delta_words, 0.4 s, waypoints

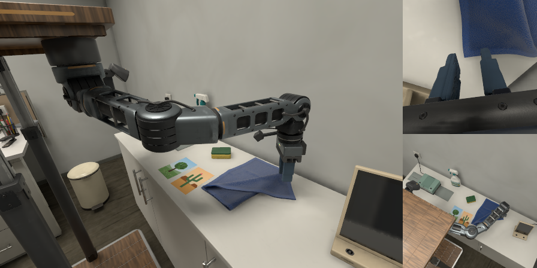R 241 378 501, 0 100 0, 14 0 99, 30. Camera 471, -3 39 92, 100 9 0

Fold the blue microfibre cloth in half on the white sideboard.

R right 25 down 78 near 2 cw 6
